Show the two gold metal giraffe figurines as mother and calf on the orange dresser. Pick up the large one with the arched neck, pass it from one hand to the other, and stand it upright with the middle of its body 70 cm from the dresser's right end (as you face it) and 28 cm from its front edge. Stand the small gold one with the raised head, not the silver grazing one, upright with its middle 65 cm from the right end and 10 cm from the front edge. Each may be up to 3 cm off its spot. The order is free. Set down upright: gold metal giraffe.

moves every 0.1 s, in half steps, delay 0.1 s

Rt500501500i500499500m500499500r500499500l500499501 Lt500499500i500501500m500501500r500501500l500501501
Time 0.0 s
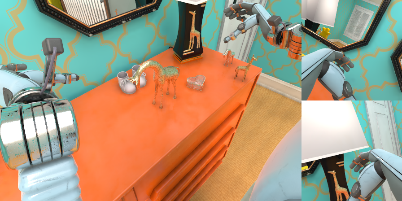C543 R560563412424554537521467592108t516523626i525655627m507655627r489656622l472656603e655534339 L436552336521544587597502476108t516477626i525345627m507345627r489344622l472344603e467598246

R494508511498494496500t500508502i500488500m500488500r500488500l501493503 L494506507501504497500t500492502i500512500m500512500r500512500l500508503
R485520529496486491500t500510502l500491503e499504507 L482518519500512491500t500490502l500509503
R471528533494476487500t500511500i500488500m500488500r500488500l500490501e495516509 L477528526503518488500t500489500i500512500m500512500r500512500l500512501
R461530524492470486500i500495500m500495500r500495500l500496500e489504518 L477532526509520485500t500489500i500512500m500512500r500512500l500511499
R453528508489470485500t500504499i500495500m500495500r500495500l500496500 L483536521512522483500t500489499i500505500m500505500r500505500l500504499
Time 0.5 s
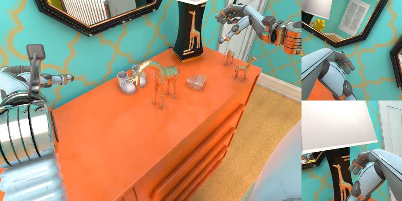C543 R555568417424560525507470595091t516534628i525642627m506642627r489643622l473645606e655535341 L433557340533541585594496466091t516466628i525358627m506358627r489358622l472357607e467598245

R444526492489470485500i500496500m500496500r500496500l500496500 L491536513514522483500t500493500i500505500m500505500r500505500l500504500
R438526475489468485500 L498542505515520484500i500503500m500503500r500503500l500502500
R436522465489470485500t500503498 L503546503518520485500t500496499
R436522461486470484500t500502500 L509544500519520485500t500502500i500504500m500503500
R437520458486470484500t500504500e448432545 L510544498519518485500t500497501i500506501m500504500
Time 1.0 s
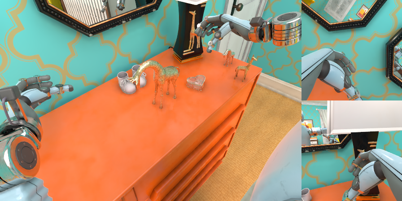C543 R540576410430572496475481595084t516536627i525637627m506638627r489638622l473640606e648526351 L433567343555522581584489446074t516457628i525366627m506366627r489366622l473363606e472601238

R440516459488470483500t500502500i500498500m500499500e444430541 L510544498518516485500t500498500i500502500m500501500
R442512460489468485500t500505501i500495501m500497500 L510542498518516487500t500492500i500503500m500502500
R447508465490470487500t500502500i500498500m500499500e435436532 L508538499518514487500t500499499i500496499m500498500
R452502471491474489500t500501500i500502500m500501500e443450524 L508532499517512488500
R456496476491476491500e454468519 L510528498516510491500
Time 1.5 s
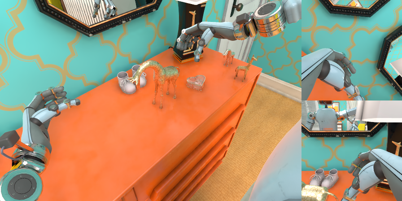C543 R525579399446578470448497585077t516541628i525634628m506636627r489638622l473640606e632508361 L436577343568501573573490432068t516453628i525369627m506368627r489366622l473363606e479604232

R460486481493478494500 L508524499512508492500i500499500
R467480486497482497500 L508522499510506493500
R474478490499486498500 L507516497508504494500
R484482494500492500500 L505510498505502498500
R495492498 L502504499502502499500
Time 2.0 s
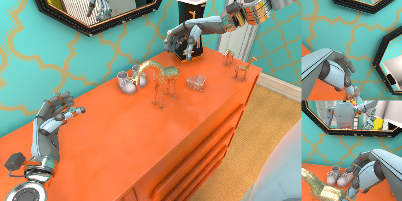C543 R516575394456579457433503575080t516541627i525637628m506637627r489638622l473640606e622501365 L439582342572489569568493427071t516454628i525367627m506367627r489366622l473363606e485607234

hold
hold
R503500497t500501500i500499500m500499500r500499500l500499500
R513502485t500505500i500495500m500495500r500495500l500495500
R526504475503502501500
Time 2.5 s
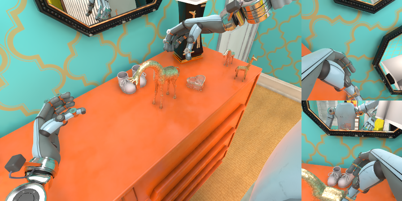C543 R517575393456579457433503575077t516542627i525636628m506636627r489637622l473639606e623501364 L439583342572488568568493427071t516454628i525367627m506367627r489366622l473363606e485607234

R531506471504504500500t500504500i500495500m500495500r500495500l500496500e542516481
R518508477t500505500i500497500m500498500r500498500e528518489
R498510490501500502500t500501500i500499500e502512504
R486510504499500503500t500499500e488508512
R484510507499500503500 L500500500
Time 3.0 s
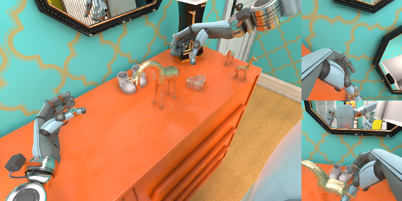C543 R520577389454579460435500576066t517549628i525631627m506632627r489632622l473635607e629504362 L439582342572489568568493427071t516454628i525367627m506367627r489366622l473363606e485607234

R484510507
R474512510498498501500
R462514513497494497500
R462528499
R468538484501500497500
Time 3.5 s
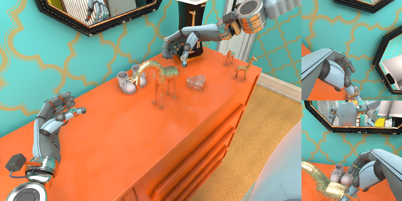C543 R512581392455579457433502574068t516546628i525631628m506632627r489632622l473635607e620505367 L439582342572489568568493427071t516454628i525367627m506367627r489366622l473363606e485607234

R483528481
R494510492500500500500
R501500497
L500500500
hold
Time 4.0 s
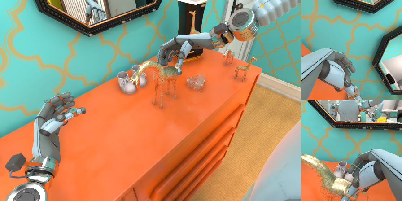C543 R509586389456579457433503574068t516546628i525631628m506632627r489632622l473635607e613505370 L439582342572489568568493427071t516454628i525367627m506367627r489366622l473363606e485607234

R500500500
hold
R503498501
R513482509
R529462520502502499500
R555460524508506503500
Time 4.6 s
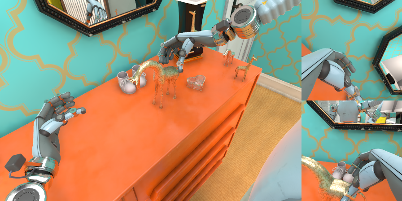C543 R511583390456579458433502574068t516546628i525631628m506632627r489632622l473635607e615504369 L439583342572488568568493427071t516454628i525367627m506367627r489366622l473363606e485607234

R577472520514512507500
R585488512517514508500
R575498501517514508500
R565504499514512507500
R560502501513510505500
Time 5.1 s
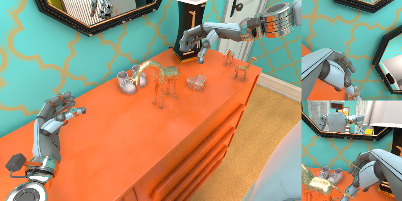C543 R530578395447580474443488581068t516546628i525631628m506632627r489632622l473635607e639515357 L439582342572488568568493427071t516454628i525367627m506367627r489366622l473363606e485607234

R547500503513508505500
R536500501509508505500
R521500502
R507500501502500499500
hold
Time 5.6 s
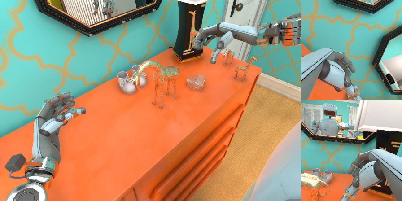C543 R540579396442580484448479583068t516546628i525631628m506632627r489632622l473635607e651526346 L439582342572488568568493427071t516454628i525367627m506367627r489366622l473363606e485607234

R500500500500500500500
R499500498
hold
hold
R500500500e505512496
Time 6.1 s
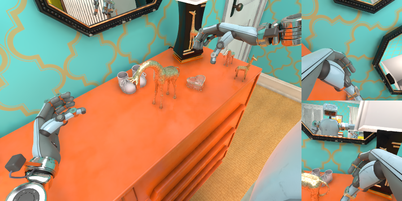C543 R540579396443580484448479583068t516546628i525631628m506632627r489632622l473635607e651526346 L439582342572488568568493427071t516454628i525367627m506367627r489366622l473363606e485607234

Re507526492
Re510536489
Re507538490
Re508544488
Re507548486
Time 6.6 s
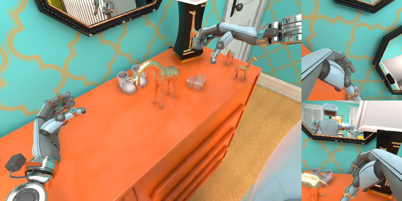C543 R539579396443580484448479583068t516546628i525631628m506632627r489632622l473635607e653533344 L439582342572488568568493427071t516454628i525367627m506367627r489366622l473363606e485607234

Re504554485
Re503564481
Re497576479
Re490584478
Re482596475
